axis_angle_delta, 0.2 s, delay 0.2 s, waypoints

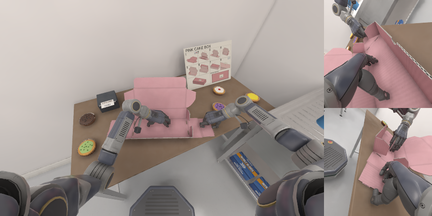R 477 -277 -1, 0 9 -100, -1 100 9, 28, tips 16 17 107, 16 76 107, 6 43 75, -10 40 66, -21 39 59. L 486 20 15, 18 -2 -98, -1 100 -2, 96, tips 16 12 122, 21 -103 125, 4 -107 125, -13 -106 122, -28 -104 103. Base. Head 0 50. Camera 106 -2 630, 64 0 -77, 0 -100 0

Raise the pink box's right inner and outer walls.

right position: 0.0 0.4 0.4; rotation: 0.97 0.02 0.25 1.6; gripper: 2.6; thumb: 0.0 0.1 0.0; index: 0.0 0.0 0.0; middle: -0.1 0.0 0.0; ring: 0.0 0.0 0.0; little: -0.1 0.0 -0.1
left position: -0.3 0.0 -1.4; rotation: 0.79 0.55 0.25 1.2; gripper: 8.7; thumb: 0.3 -0.4 0.1; index: 0.0 1.0 0.2; middle: 0.0 0.0 0.1; ring: 0.0 0.0 0.0; little: 0.0 -0.1 0.0
base: 0.0 0.0 0.0
head: 0.2 0.0
